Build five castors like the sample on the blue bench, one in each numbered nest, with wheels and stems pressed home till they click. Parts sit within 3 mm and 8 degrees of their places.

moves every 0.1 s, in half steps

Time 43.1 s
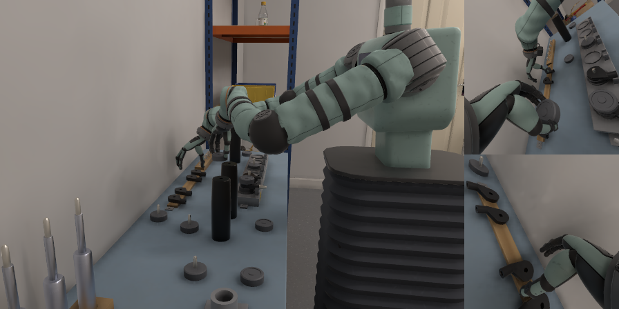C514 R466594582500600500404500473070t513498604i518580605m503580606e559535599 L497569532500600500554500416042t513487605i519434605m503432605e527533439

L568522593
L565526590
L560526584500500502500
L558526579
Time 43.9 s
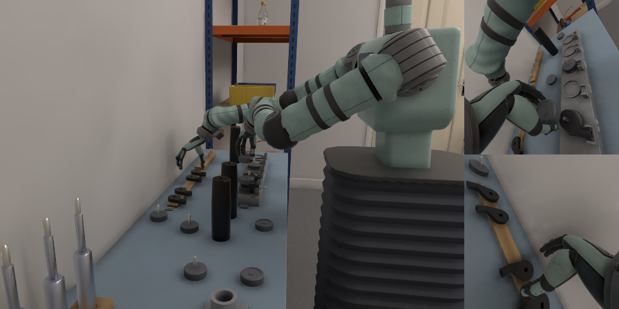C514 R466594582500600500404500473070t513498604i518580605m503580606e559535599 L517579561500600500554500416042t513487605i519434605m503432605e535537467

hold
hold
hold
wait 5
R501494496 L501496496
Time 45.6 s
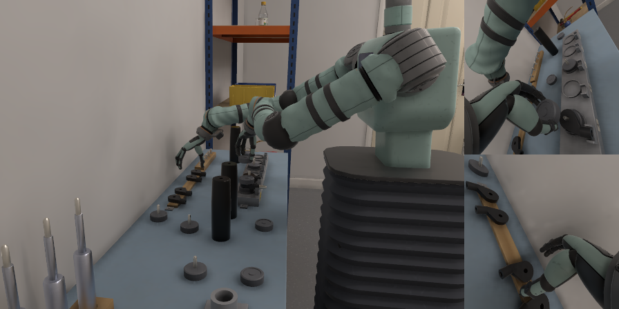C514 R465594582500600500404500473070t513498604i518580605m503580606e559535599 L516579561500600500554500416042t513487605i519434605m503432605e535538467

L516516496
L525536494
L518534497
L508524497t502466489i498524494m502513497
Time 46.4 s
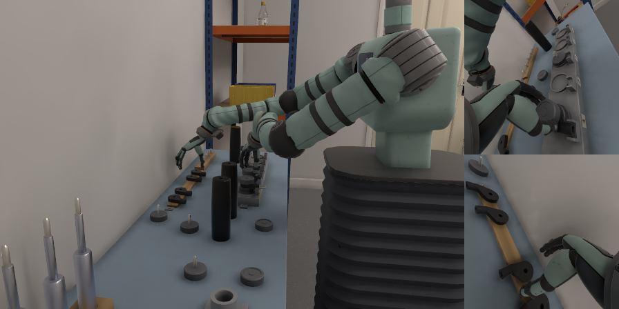C514 R465594582500600500404500473070t513498604i518580605m503580606e559535599 L520591561500600500554500416042t512488605i518434605m504432605e539543467

L502520498e496496503
L501522496t504464488e498496502
L499520496t504461486i499526493m500514497e496494501
L499516496t505460485e494492501
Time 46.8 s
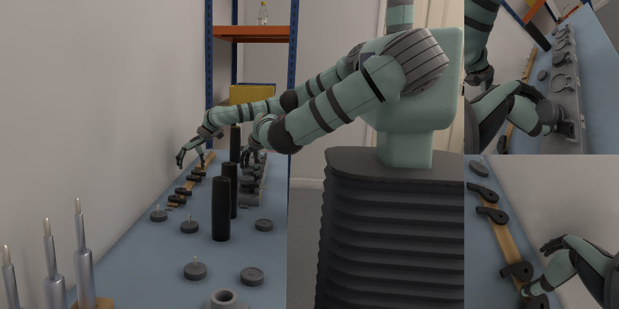C514 R466594582500600500404500474070t513498604i518580605m503580606e558535598 L520591561499600501554501416042t512487604i519434605m503432605e538540467

L499500496
L499486496
L500486498m501515497
L502488498
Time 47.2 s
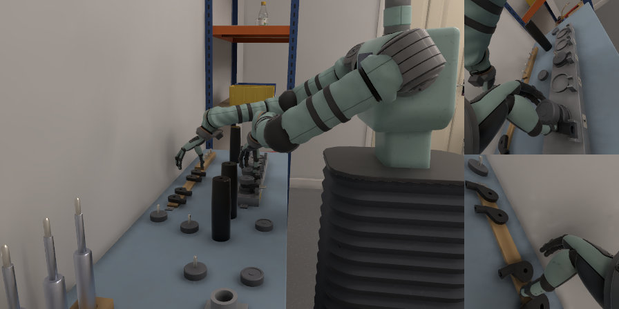C514 R465594582500600500404500473070t513498604i518580605m503580606e558535599 L519590561500600500554500416042t512487604i519434605m503432605e536539467

hold
Lt504462486i498525493m500514496
hold
Lt504463488i498524494m501513497
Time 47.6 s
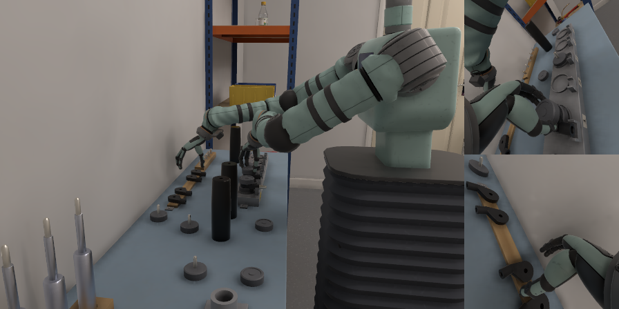C514 R465594582500600500404500473070t513498604i518580605m503580606e559535599 L520590560500600500554500416041t512487604i519434605m503432605e536539467

R502504498t500506500i500494500m500495500 L502500498t502480496i499512498m501507499
R505514495t500512500i500489500m500489500 L504504497t500499500i500501500m501500500
R507526493t500512500i500488500m500489500 Lt500501500i500499500m500499500
R505538495t500512500i500488500m500488500 L504498497t500501500i500498500m500498500
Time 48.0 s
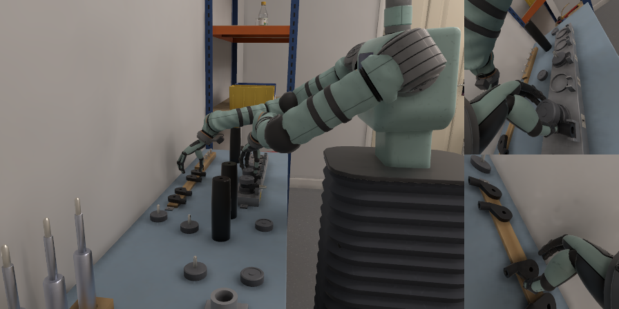C514 R466599581500600500404500473048t513509605i518569605m503570606e559537597 L520590561500600500554500416046t512490605i520432605m503431605e537539467

R504536497500500502500t500511500i500489500m500488500 L502496498t500501500i500498500m500498500
R501522496t500503500i500498500m500498500 L502494498t500501500i500498500m500497500
R502508498t500511499i500493499m500496499 L501490496t500509499i499493500m500492500
Rt500512498i499493499 L499484496500502500500t501512500i499488500m500488500
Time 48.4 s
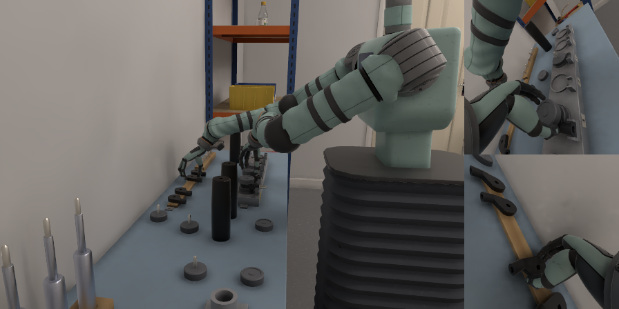C514 R466604581500600500404500473035t513515605i518562605m503564605e558539594 L520589560500600500554500416057t512495604i519427606m503425606e536539467

Rt501513497i499491498m500494498 L494468487500506500500t501515500i499484500m500484500
Rt501514497i499489498m500493499 L486448470500512500500t501511500i499490500
R502494498t501515497 L477432451500520500500i499495499m500494499
R502486498t501517497i500488498 L467418436500526500500m500500499
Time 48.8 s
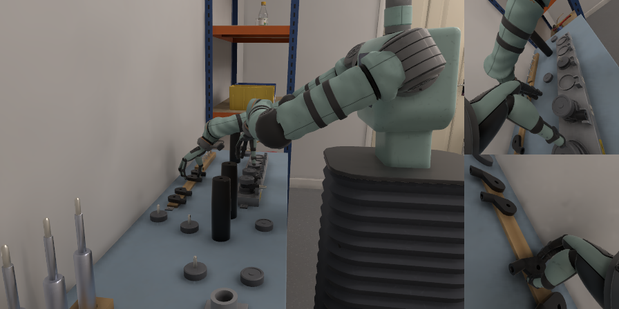C514 R466604581500600500404500473033t513516604i517561605m503562606e558539594 L516577553499600500543500410081t513508604i518415606m503411605e531535459

R504472497t501518496i500488497m501493498 L461414425500532498500m500502500
R508456499 L458416419500534498500
R521442505t501520495i499487497 L455428413500534500500
R540432512t502521495i499487497 L451448408500534498500
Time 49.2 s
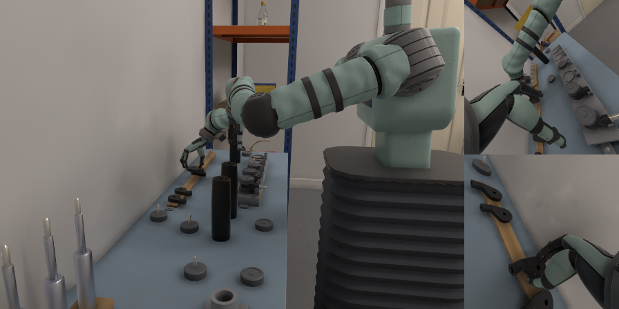C514 R469594582499600500404499474033t513516604i518561605m503562605e561537600 L506561535499600501519501402080t513508604i518417606m503413605e523525442

R564432521t502523494i499486496m500492497 L447468400500534498500
R583434531i499485496e570468577 L442484393500534498500
R594446533t502524493 L442502391498532498500
R598466535t502526493i500484496m501492498 L445518397498526500500
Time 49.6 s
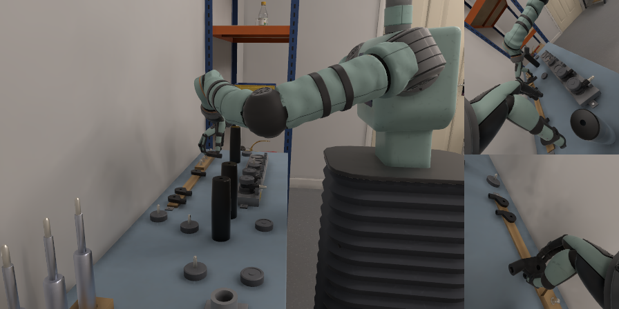C514 R487581589499600501404499474033t513516604i517561605m503562605e577531617 L494560512500600500495500400080t513508604i518417606m503413605e523521426

R602482536 L450540406500520500500
R607492539t502527491i499483495m501491497 L456564417500512500500
R607498539t503528491i499482495 L461582425
R602498538m500490497 L466592432498502500500
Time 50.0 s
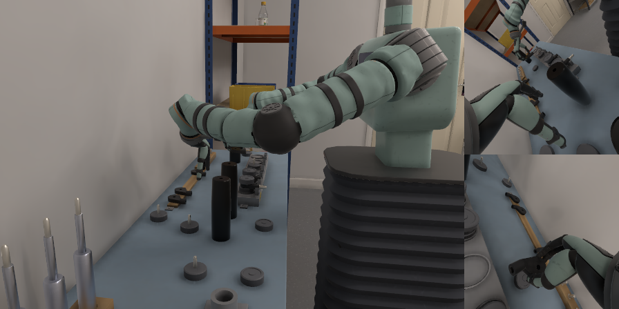C514 R509580598499600501404499473032t513516604i518561605m503562605e597523628 L484575494500600501487501401080t513508604i518417606m503413605e528528419

R585498530t503527492 L467592436
R559498520t502525492i498483495m501491497 L469588440
R532498512t502524493i498485496m501492498 L477572451
R512498502t502522494 L483548466
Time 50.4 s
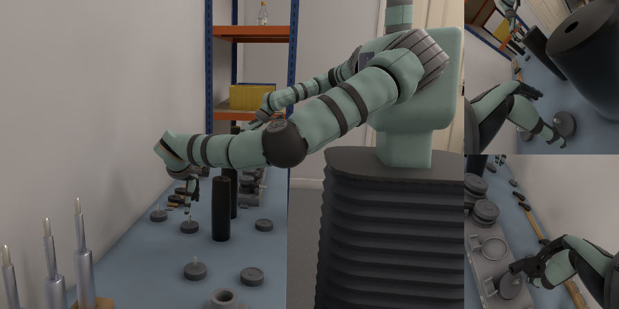C514 R520580602499600500404499473033t513516604i518561605m503562605e609514632 L478593482500600500486500401080t513508604i518417606m503413605e531535420

R504498499i499486496 L491526481
Rt502521495i500486497
Rm500493498 L502498498
hold
